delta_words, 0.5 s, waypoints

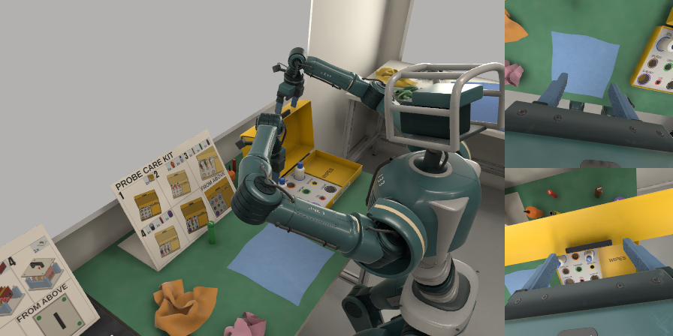R 127 664 1380, -14 98 12, 57 -2 82, 110. L 45 708 951, -1 100 1, 59 -1 80, 69. Base. Camera 1753, 0 56 83, 100 0 0

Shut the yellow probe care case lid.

R left 3 down 7 away 2 cw 1 tipleft 1 close 4
